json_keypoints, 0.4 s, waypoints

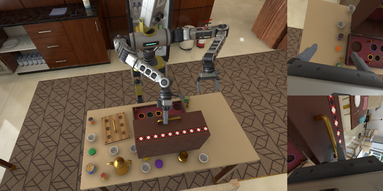R 701 -34 327, 69 -14 -70, 71 -1 70, 12. L 474 314 258, 48 -4 -87, -9 -100 0, 110. Base. Camera 1144 -186 1105, -64 6 -77, 16 99 -5
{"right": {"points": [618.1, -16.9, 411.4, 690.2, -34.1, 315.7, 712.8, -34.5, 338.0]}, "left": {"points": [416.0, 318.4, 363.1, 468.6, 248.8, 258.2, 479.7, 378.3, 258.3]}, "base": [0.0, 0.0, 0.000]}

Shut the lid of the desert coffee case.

{"right": {"points": [578.2, -14.9, 418.4, 651.2, -32.5, 323.9, 670.4, -32.8, 342.5]}, "left": {"points": [416.3, 318.4, 363.3, 468.7, 248.7, 258.4, 479.9, 378.2, 258.4]}, "base": [-0.1, 0.0, 0.000]}
